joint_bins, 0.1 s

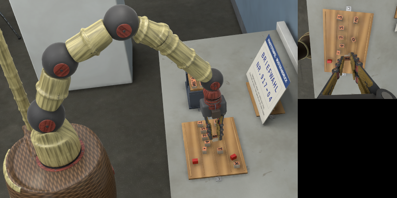R joints 12 26 31 86 0 36 94, 616 -119 100, 1 0 -100, 96 -27 0, 21. Torso joints 279. Camera 6 -1232 1385, 24 73 -64, 90 -41 -13

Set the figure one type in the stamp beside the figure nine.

120 128 126 127 127 132 103 24 128
